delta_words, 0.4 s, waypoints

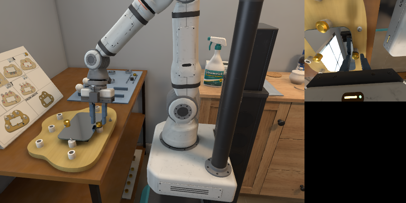R -200 416 646, -3 96 -28, 99 0 -11, 31. Base. Camera 1261, 0 46 89, 100 0 0

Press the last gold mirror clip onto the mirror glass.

R right 1 up 17 away 1 tipaway 0 B500500500
